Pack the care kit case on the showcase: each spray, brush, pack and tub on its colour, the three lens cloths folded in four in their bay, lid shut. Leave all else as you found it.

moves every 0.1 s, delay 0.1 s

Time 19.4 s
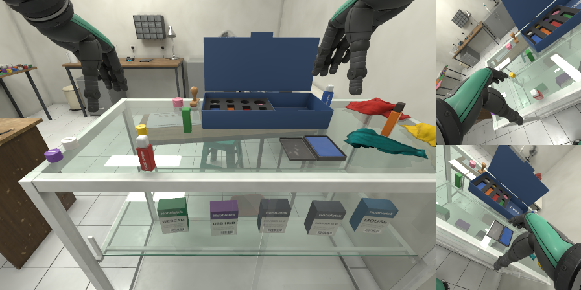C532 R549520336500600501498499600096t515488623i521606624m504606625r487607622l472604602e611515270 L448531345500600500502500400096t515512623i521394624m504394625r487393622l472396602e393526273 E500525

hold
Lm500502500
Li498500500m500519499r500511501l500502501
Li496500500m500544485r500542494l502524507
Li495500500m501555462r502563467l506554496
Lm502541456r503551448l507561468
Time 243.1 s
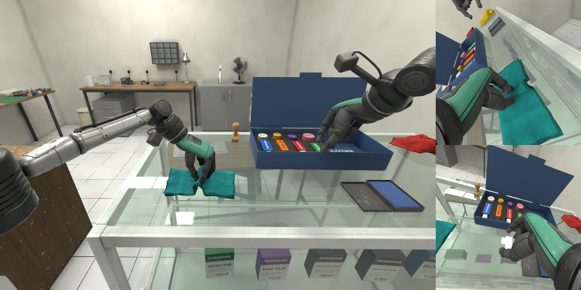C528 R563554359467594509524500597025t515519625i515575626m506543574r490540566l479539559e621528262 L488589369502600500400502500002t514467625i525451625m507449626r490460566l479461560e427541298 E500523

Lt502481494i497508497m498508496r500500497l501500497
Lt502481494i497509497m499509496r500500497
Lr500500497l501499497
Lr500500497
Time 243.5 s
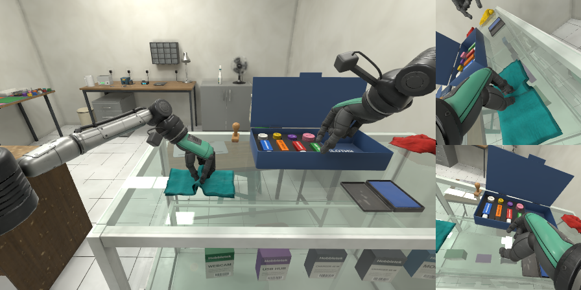C528 R563554359467594509524500597025t515519625i515575626m506543574r490540566l479539559e621528262 L488589369502600500400502500001t514466625i524452625m507450626r490460562l479461556e427541298 E500523

Lr500500497l500500498
Lr500500497l500500498
L500500500l500500498
L500498500r500499497l500499498
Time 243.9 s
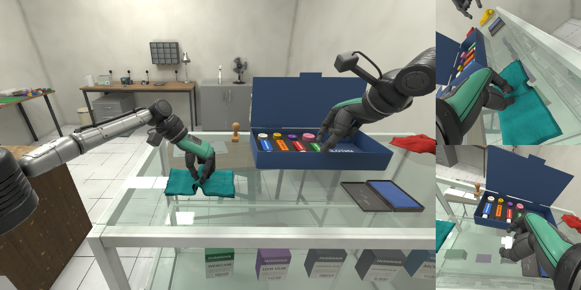C528 R563554359467594509524500597025t515519625i515575626m506543574r490540566l479539559e621528262 L488589369502600500400502500001t514466625i524452625m507450626r490460559l479460553e427541298 E500523

L500495500l500499498
L499492499
L499489499r499499499l500499499
L500487500
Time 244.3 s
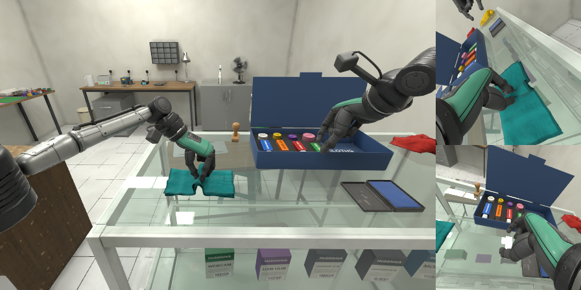C528 R563553359467594509524500597025t515519625i515575626m506543574r490540566l479539559e621528262 L488586369502600500400502500001t514466625i524452625m507450626r490459557l478459551e426540298 E500523

L500484500r499499499
L500483500r500498499
L500482500e502488500
L500481500
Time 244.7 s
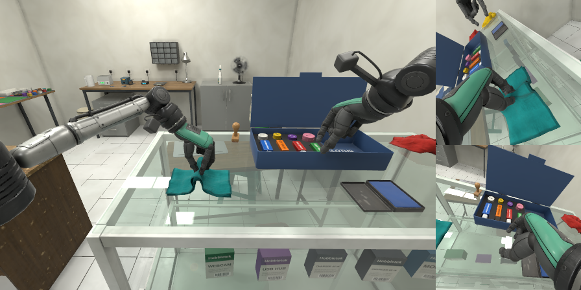C528 R563554359467594509524500597025t515519625i515575626m506543574r490540566l479539559e621528262 L488579369502600500400502500001t514466625i524452625m507450626r490457556l478458551e427537298 E500523

L500480499500500501500
L500481499
L500480500
L500480500
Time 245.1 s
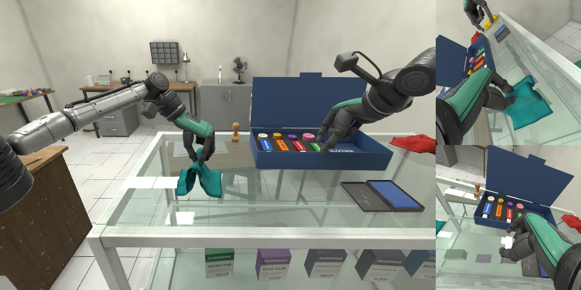C528 R563554359467594509524500597025t515519625i515575626m506543574r490540566l479539559e621528262 L488570369501600500400501500001t514466625i524452625m507450626r490457556l478458551e429533298 E500523

L501480499
L500481499
L500480500
L500480500
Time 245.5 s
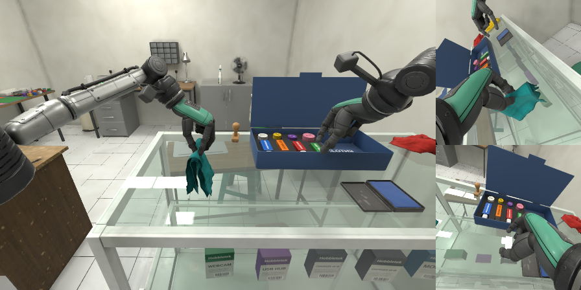C528 R563554359467594509524500597025t515519625i515575626m506543574r490540566l479539559e621528262 L488563369501600500400501499001t514466625i524452625m507450626r490457556l478458551e430529298 E500523

L500482500499500501500
L500483500
L500484500
L500486499
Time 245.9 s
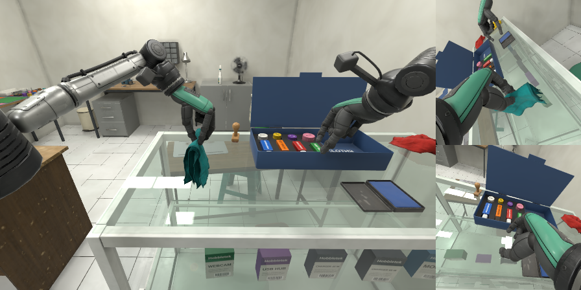C528 R563554359467594509524500597025t515519625i515575626m506543574r490540566l479539559e621528262 L488555369500600499400500499001t514466625i524452625m507450626r490457556l478458551e434526298 E500523

L500488499
L500491500
L500493500
L500495500
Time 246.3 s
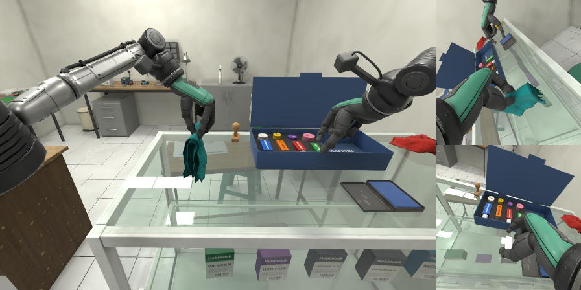C528 R563554359467594509524500597025t515519625i515575626m506543574r490540566l479539559e621528262 L488552369500600499400500499001t514466625i524452625m507450626r490457556l478458551e436524298 E500523

hold
hold
hold
hold
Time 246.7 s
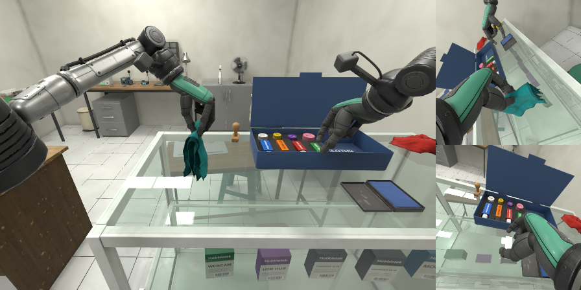C528 R563554359467594509524500597025t515519625i515575626m506543574r490540566l479539559e621528262 L488551369500600499400500499001t514466625i524452625m507450626r490457556l478458551e436524298 E500523

hold
hold
hold
hold
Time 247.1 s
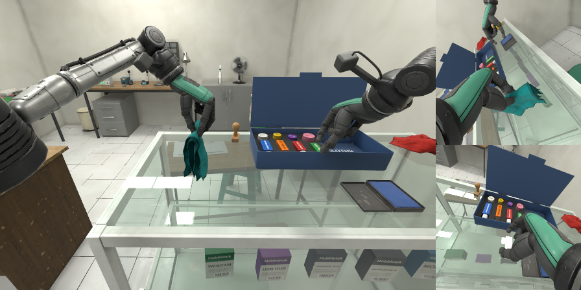C528 R563554359467594509524500597025t515519625i515575626m506543574r490540566l479539559e621528262 L488551369500600499400500499001t514466625i524452625m507450626r490457556l478458551e436524298 E500523

hold
L499497500501499499500
L499495499501498497500
Re500501500 L499493499501498495500e488497497
L499492499501498494500
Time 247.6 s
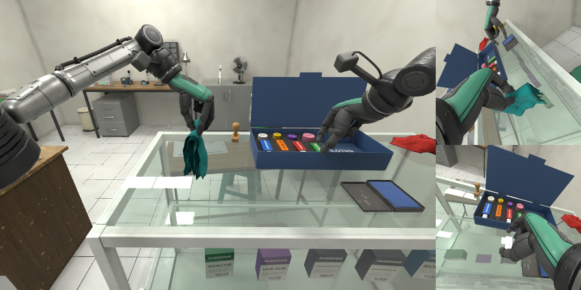C528 R563553359467594509524500597025t515519625i515575626m506543574r490540566l479539559e621528262 L488550369504600500400504497001t514466625i524452625m507450626r490457556l478458551e433523297 E500523

L498489499502497493500
L499488499502497491500
L498489499502497492500
L498491499501498493500
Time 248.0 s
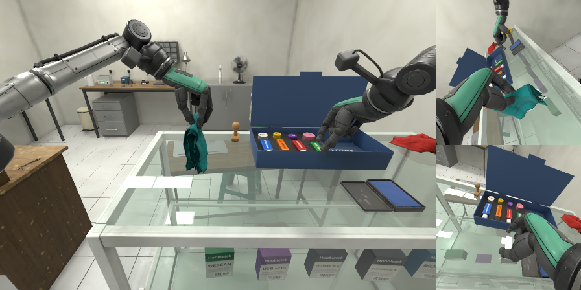C528 R563553359467594509524500597025t515519625i515575626m506543574r490540566l479539559e621528262 L488544369516599504402516493000t514466625i524452625m507450626r490457556l478458551e426524296 E500523

L499493499501499495500
L500495499501499496500
hold
hold
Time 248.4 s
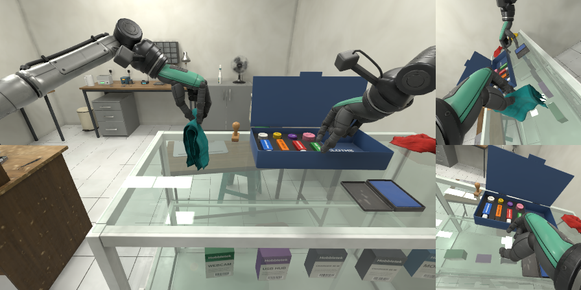C528 R563553359467594509524500597025t515519625i515575626m506543574r490540566l479539559e621528262 L488543369520598506403521492000t514466625i524452625m507449626r490457556l478458551e423525295 E500523

hold
hold
hold
hold
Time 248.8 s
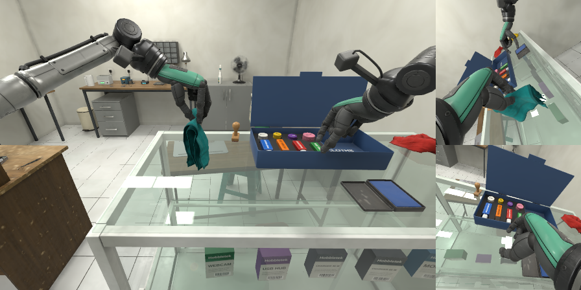C528 R563553359467594509524500597025t515519625i515575626m506543574r490540566l479539559e621528262 L488543369520598505403521492000t514466625i524452625m507449626r490457556l478458551e423525295 E500523

B501495500
B504486500
B507475500
B509465500
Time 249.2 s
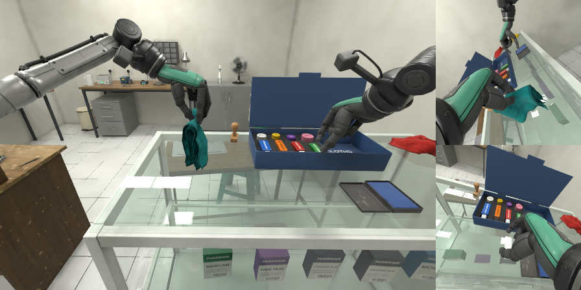C528 R563553359468594509524499597025t515519625i515575626m506543574r490540566l479539559e623528262 L488543369521598506403521492000t514466625i524452625m507449626r490457556l478458551e425525295 E500523

B511455500
R504501500 B513448500
B515442500
B516438500
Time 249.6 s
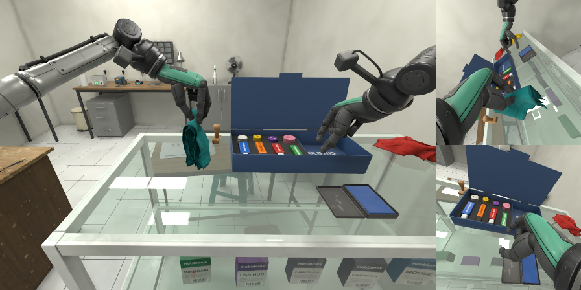C528 R563553359467594509524500597025t515519625i515575626m506543574r490540566l479539559e621528262 L488543369520598506403521492000t514466625i524452625m507449626r490457556l478458551e423525295 E500523

B517435500
B517434500
B517434500
B517435500
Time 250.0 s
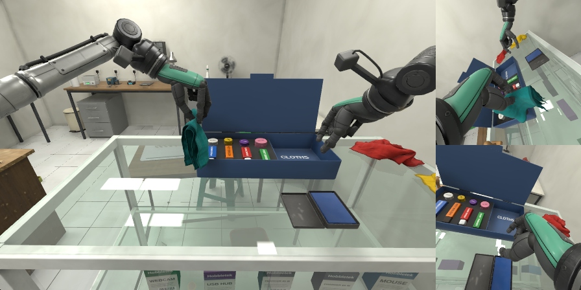C528 R563553358467594509524500597025t515519625i515575626m506543574r490540566l479539559e617528261 L488543369520598505402521492000t514466625i524452625m507449626r490457556l478458551e419525294 E500523

B516439500
B514445500
B512452500
R497498499500500500500 B511460500
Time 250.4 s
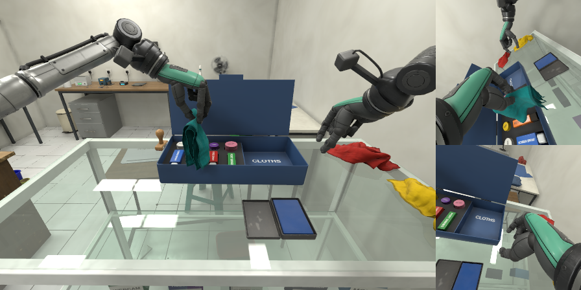C528 R563553358467594509524500597025t515519625i515575626m506543574r490540566l479539559e618528261 L488543369520598505402520492000t514466625i524452625m507449626r490457556l478458551e420525294 E500523

B508470500
B505480499
B503490499
hold
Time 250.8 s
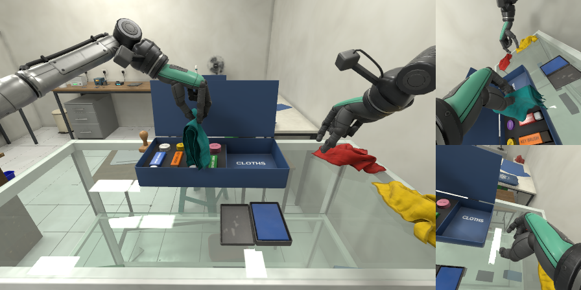C528 R563553359466594508524500597025t515519625i515575626m506543574r490540566l479539559e620528261 L488543369520598505402520492000t514466625i524452625m507449626r490457556l478458551e422525295 E500523

B500499500
B500498500
B501497501
B501496500
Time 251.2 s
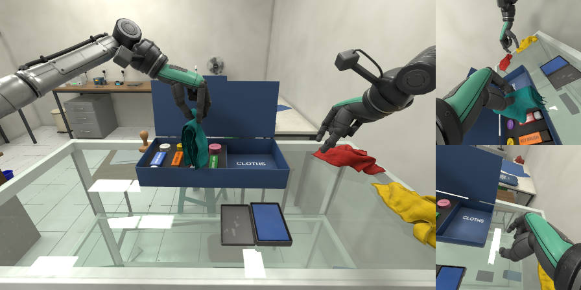C528 R563553359467594509524500597025t515519625i515575626m506543574r490540566l479539559e622528262 L488543369520598506403521492000t514466625i524452625m507449626r490457556l478458551e423525295 E500523

B501495500
B501494500
B502494500
B502493500
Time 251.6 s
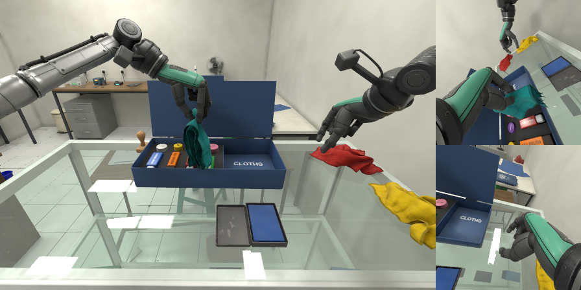C528 R563553359467594509524500597025t515519625i515575626m506543574r490540566l479539559e621528262 L488543369520598505403521492000t514466625i524452625m507449626r490457556l478458551e423525295 E500523

B502492500
B502492500
B502491500
B502491500
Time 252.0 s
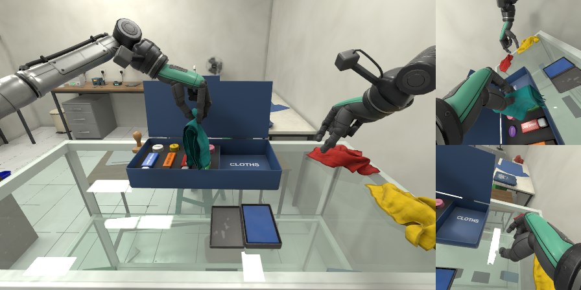C528 R563553359467594509524500597025t515519625i515575626m506543574r490540566l479539559e621528262 L488543369520598505402521492000t514466625i524452625m507449626r490457556l478458551e423525295 E500523

B503490500
B503490500
B503489500
B503489500
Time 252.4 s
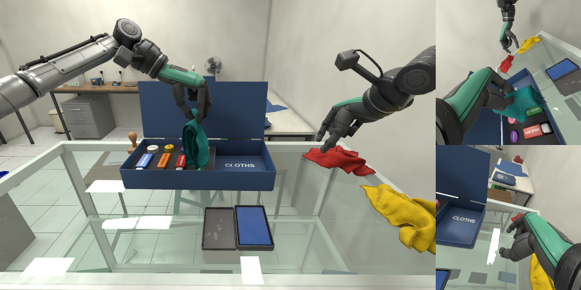C528 R563553359467594508524500597025t515519625i515575626m506543574r490540566l479539559e621528261 L488543369520598505402521492000t514466625i524452625m507449626r490457556l478458551e422525294 E500523

B503489500
B502490500
B502490500
B503490500
